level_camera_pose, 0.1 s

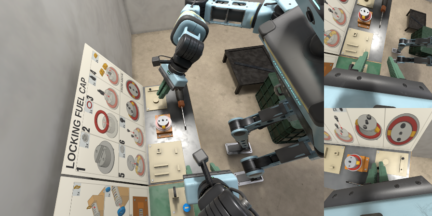R -44 572 414, -49 84 -23, -43 0 90, 8. L 71 522 118, -5 82 57, 100 -1 9, 56. Base. Camera 649, -6 85 52, 100 7 0
R489643353451584477457500590008 L518631279495582557600499509056 B500500500

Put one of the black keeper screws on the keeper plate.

R491641341451584476456500590000 L518631279495582558600499509056
